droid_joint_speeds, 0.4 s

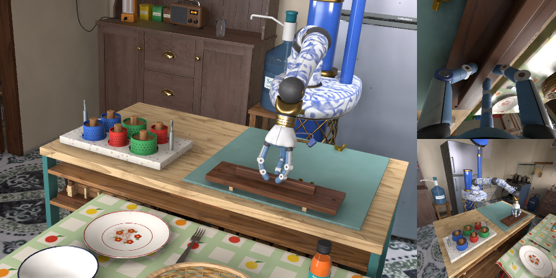R joints -22 74 -31 42 31 54 2, 756 133 62, 27 -1 -96, 96 0 27, 28, tips 0 -27 147, 18 11 147, -16 10 147. Torso joints 567. Base. Camera 2033 508 698, -84 -39 -38, -44 90 6

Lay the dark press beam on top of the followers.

[0.00, 0.00, 0.00, 0.00, 0.00, 0.00, 0.00, 0.94, 0.000, 0.000, 0.000, -0.012, -0.005, 0.001, 0.009, -0.005, 0.000, 0.000, 0.000, 0.000, 0.000]
